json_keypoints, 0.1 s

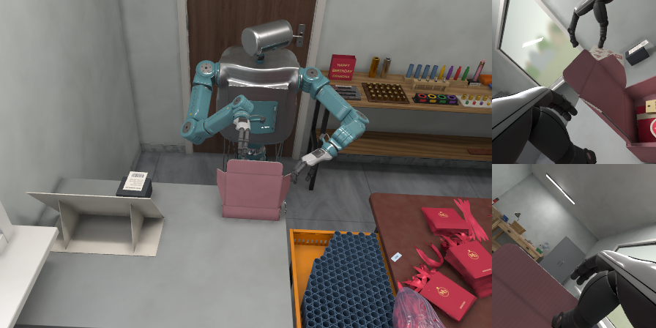R 621 -48 1104, 70 0 -71, 71 0 70, 65, tips 15 7 124, 21 86 125, 4 87 125. L 648 175 1014, 22 -30 -93, -55 75 -37, 65, tips 15 -7 124, 21 -87 125, 4 -87 125. Base. Camera 1804 -42 2041, -77 0 -64, -4 100 5
{"right": {"points": [536.7, -47.9, 1189.2, 590.8, -48.4, 1074.0, 651.0, -48.4, 1133.4], "thumb": [15.2, 7.0, 124.5], "index": [20.9, 86.4, 125.3], "middle": [3.8, 86.8, 125.3]}, "left": {"points": [621.4, 211.4, 1124.8, 624.9, 207.1, 997.7, 671.5, 143.6, 1029.4], "thumb": [15.2, -7.0, 124.3], "index": [21.3, -86.8, 125.3], "middle": [4.2, -86.9, 125.0]}, "base": [0.0, 0.0, 0.000]}

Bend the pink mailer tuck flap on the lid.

{"right": {"points": [561.0, -40.7, 1167.1, 624.2, -40.8, 1056.7, 679.5, -41.1, 1120.7], "thumb": [15.6, 7.3, 124.4], "index": [20.9, 86.3, 125.2], "middle": [3.8, 86.6, 125.2]}, "left": {"points": [621.4, 211.3, 1124.6, 624.8, 207.1, 997.4, 671.4, 143.5, 1029.3], "thumb": [15.0, -6.8, 124.3], "index": [21.2, -87.0, 125.3], "middle": [3.7, -87.3, 124.9]}}
